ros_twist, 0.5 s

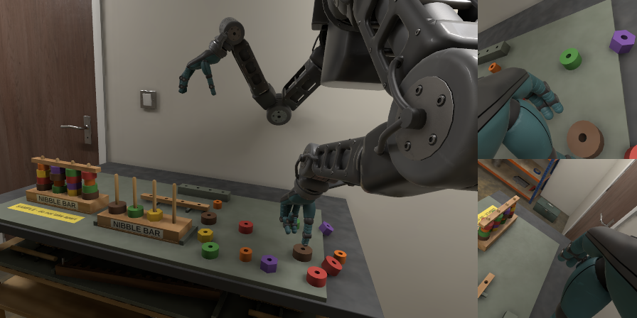R 483 -147 402, 0 0 -100, 100 0 0, 96, tips 15 -12 123, 21 106 124, 4 106 125, -13 107 122. L 90 97 72, -6 10 -99, -50 86 12, 57, tips 15 -10 124, 24 -83 125, 6 -83 125, -10 -40 66. Base. Camera 94 735 400, 24 -94 -23, -96 -26 7

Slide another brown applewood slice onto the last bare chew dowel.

right_twist: {linear: {x: 0.000, y: 0.000, z: 0.000}, angular: {x: 0.00, y: 0.00, z: 0.00}}
right_gripper: {position: 0.096}
right_thumb: {thumb_x: 0.000, thumb_y: 0.000, thumb_z: 0.000}
right_index: {index_x: 0.000, index_y: 0.000, index_z: 0.000}
right_middle: {middle_x: 0.000, middle_y: 0.000, middle_z: 0.000}
right_ring: {ring_x: 0.000, ring_y: 0.000, ring_z: 0.000}
left_twist: {linear: {x: -0.020, y: -0.002, z: -0.014}, angular: {x: 0.01, y: 0.00, z: 0.00}}
left_gripper: {position: 0.058}
left_thumb: {thumb_x: 0.000, thumb_y: 0.000, thumb_z: 0.000}
left_index: {index_x: 0.000, index_y: 0.000, index_z: 0.000}
left_middle: {middle_x: 0.000, middle_y: 0.000, middle_z: 0.000}
left_ring: {ring_x: 0.000, ring_y: 0.000, ring_z: 0.000}
cmd_vel: {linear: {x: 0.000, y: 0.000}, angular: {z: 0.000}}
